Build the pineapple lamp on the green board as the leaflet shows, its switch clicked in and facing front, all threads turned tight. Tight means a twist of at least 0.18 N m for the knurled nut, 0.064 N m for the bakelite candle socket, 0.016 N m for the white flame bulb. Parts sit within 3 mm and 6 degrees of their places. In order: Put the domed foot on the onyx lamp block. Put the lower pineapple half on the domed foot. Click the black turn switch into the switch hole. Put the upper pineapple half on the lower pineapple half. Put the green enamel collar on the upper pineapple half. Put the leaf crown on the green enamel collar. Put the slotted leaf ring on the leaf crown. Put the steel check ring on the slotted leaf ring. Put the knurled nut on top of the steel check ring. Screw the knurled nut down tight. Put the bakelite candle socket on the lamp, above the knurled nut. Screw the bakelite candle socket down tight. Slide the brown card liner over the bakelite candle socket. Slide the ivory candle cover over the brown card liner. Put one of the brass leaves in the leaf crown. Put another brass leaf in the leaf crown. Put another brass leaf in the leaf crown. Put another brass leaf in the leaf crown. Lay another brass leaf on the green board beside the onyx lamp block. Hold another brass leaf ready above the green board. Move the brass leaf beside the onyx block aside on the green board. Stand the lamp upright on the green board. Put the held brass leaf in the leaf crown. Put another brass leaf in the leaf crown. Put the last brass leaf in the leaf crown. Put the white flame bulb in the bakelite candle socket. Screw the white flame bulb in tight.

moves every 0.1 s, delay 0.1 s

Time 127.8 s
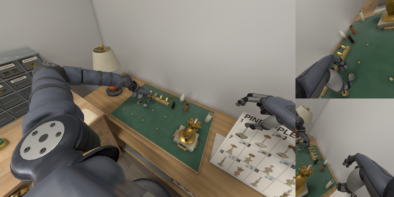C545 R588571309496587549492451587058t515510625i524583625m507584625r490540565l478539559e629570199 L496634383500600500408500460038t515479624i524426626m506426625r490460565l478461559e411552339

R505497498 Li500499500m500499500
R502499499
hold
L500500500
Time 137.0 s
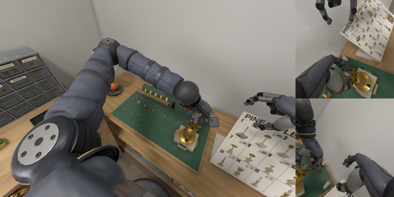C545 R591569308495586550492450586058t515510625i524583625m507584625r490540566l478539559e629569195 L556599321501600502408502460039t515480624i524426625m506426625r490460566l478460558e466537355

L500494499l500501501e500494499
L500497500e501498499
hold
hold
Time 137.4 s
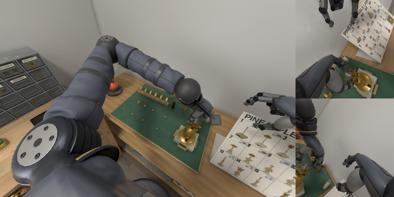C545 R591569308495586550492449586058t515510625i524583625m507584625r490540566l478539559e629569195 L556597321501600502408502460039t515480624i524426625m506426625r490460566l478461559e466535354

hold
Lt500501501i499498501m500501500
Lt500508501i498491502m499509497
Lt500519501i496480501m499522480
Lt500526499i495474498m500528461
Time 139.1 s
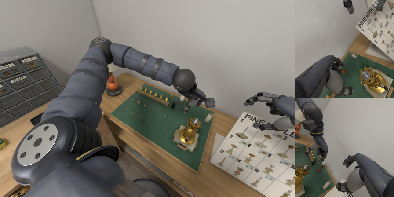C545 R591569308495586550492449586058t515510625i524583625m507584625r490540566l478539559e629569195 L555596339501600502415501447042t515494624i515419626m506456575r490460566l478461560e460536355

L496508561500471500500t500489500i500505500e500504501
L496514560500471500500t501500500i500504500e508507501
L496519559500470500500t501497500i501509499m500500497r500500498l501500498
L496524557500470500500t500497500i500501500m500501500r500500501l501500500
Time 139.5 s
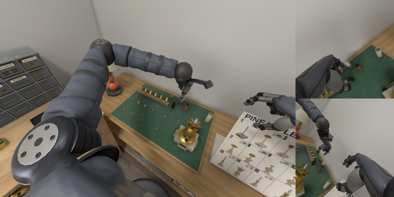C545 R591569308495586550492449586058t515510625i524583625m507584625r490540566l478539559e629569195 L553600366500600501445501416029t515485625i515425626m506456574r490460566l478461559e459538355

L496529554500471500500i500503499m500501500r499500500
L497534552501471500500i499497500m500500502r500500501l500500501
L497537550501470500500
L497539546501473500500e532523497
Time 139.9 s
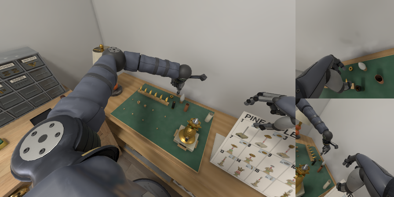C545 R591569308495586550492450586058t515510625i524583625m507584625r490540566l478539559e629569195 L551614389500600500486500401024t515481625i515427625m506457574r490460566l479461559e467545356

L498540541501479500500e530522494
L498538532501487499500e526523495
L499534520501493499500
L500527509
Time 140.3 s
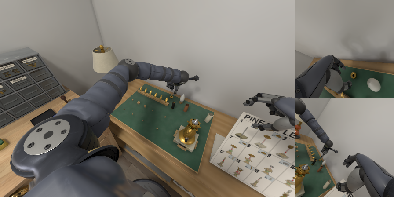C545 R591570308495586550492450586058t515510625i524583625m507584625r490540566l478539559e628569195 L549630406500600500514500401024t515481625i515426625m506457575r490460566l479461559e480555354

L501518503
L501510500
L501504499500500500500
hold
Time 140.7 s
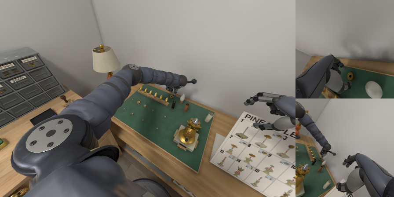C545 R591569308495586550492450586058t515510625i524583625m507584625r490540566l478539559e629569195 L550637407500600500515500401024t515481625i515426625m506457575r490460566l479461559e483561353

hold
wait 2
L500503500t500497500i500501500
L500508500t500493499i501506499m500500498r500500498l500500499
L500513500t500498500i500501500m500500499r499500500l501500500
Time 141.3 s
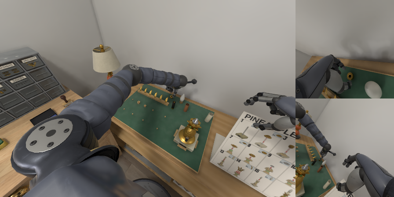C545 R591569308495586550492450586058t515510625i524583625m507584625r490540566l478539559e629569195 L550638407500600500515500401024t515480625i515426625m506457575r490460566l479461559e483561352

L501515500t500495499i500505500m500500499r500500499l500500499
L501512500t500502500i500499501m500500501r500500501l500500501
L500508499
Li500498500
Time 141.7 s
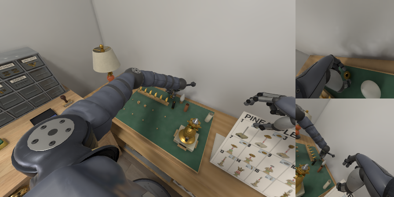C545 R591569308495586550492450586058t515510625i524583625m507584625r490540566l478539559e629569195 L550643407500600500515500401017t515475624i515430625m506457573r490460565l479461559e485565351

hold
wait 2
Lt500496500i500503500
Lt500489500i500511500
Lt500489500i500511500
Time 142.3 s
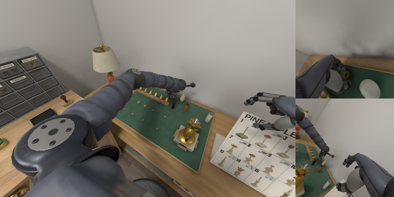C545 R591569308495586550492450586058t515510625i524583625m507584625r490540566l478539559e629569195 L550644407500600500515500401020t515477624i515428625m506457574r490460566l479461560e485565351

Lt500499500i500501500
Lt501497498i501504498m500500498r500500498l500500498
Lt501492497i502508497m500500497r500500497l501500497
Lt501491497i501509497m500500497
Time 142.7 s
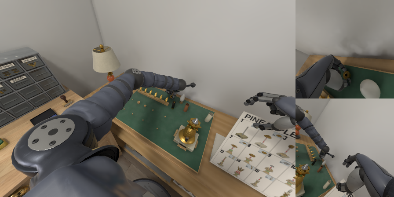C545 R591569308495586550492450586058t515510625i524583625m507584625r490540566l478539559e629569195 L550644407500600500515500401013t515473624i515433626m506457574r490460566l478461559e485565351

Lt501489498i501509498m500500497r500500497l501499497
Lm500500497r500500497
Lt500490498m500500497l500500498
L500499500m500500497r500500497l500500498
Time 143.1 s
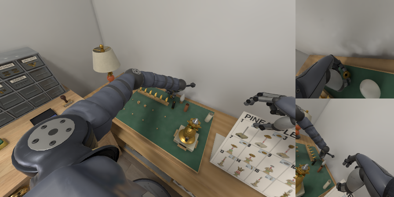C545 R591569308495586550492450586058t515510625i524583625m507584625r490540566l478539559e629569195 L550644407500600500515500401011t516471624i516434625m507456570r490460562l479460556e485565351

L500493500
L500485498i501511497m500500497r500499497l500499498
L501474487500502500500e491481506
L502466474500505500500t501491498m500500497r500499498l500499498e482472507
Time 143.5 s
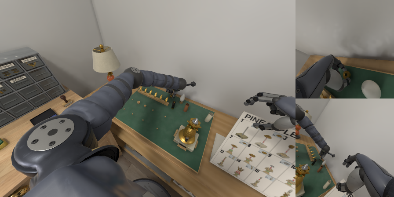C545 R591569308495586550492450586058t515510625i524583625m507584625r490540566l478539559e629569195 L550641407500600500515500401011t515471624i516433625m507456566r490460559l479460553e484563352

L503462461500511500500
L504463452500517500500
L504465447500520501500i501510498m500499499r499499499l500499499
L503466446499522501500
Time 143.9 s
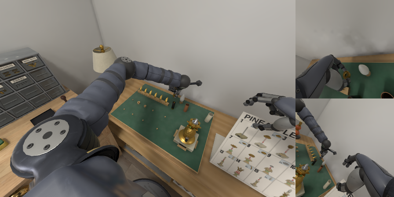C545 R591570308495586550492450586058t515510625i524583625m507584625r490540566l478539559e629569195 L552627391501600501499501400011t515472624i515434625m507456564r490459557l478459551e475553355

L504467446499523500500e481478501
L504467446499523500500e485479500
L504467445499523501500e489481499
L504466445499523501500e493482498
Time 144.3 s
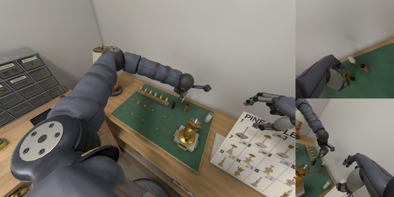C545 R591569308495586550492450586058t515510625i524583625m507584625r490540566l478539559e629569195 L553612368500600501467501406012t515472624i515434625m507455563r490458556l478458551e467543356

L504467445499523500500e495481497
L504467446499522500500
L504468446499521500500
L504470448500519501500
